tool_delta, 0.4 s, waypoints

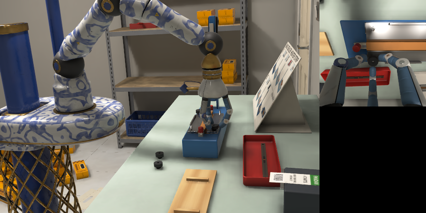R 143 402 1156, 0 100 0, 71 0 71, 32, tips 0 -24 146, 20 12 147, -21 12 147. Base. Camera 1367, -2 28 96, 100 7 0

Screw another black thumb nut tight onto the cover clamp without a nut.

R500501501500500390501t500500501i500500500m500500500 B500501500
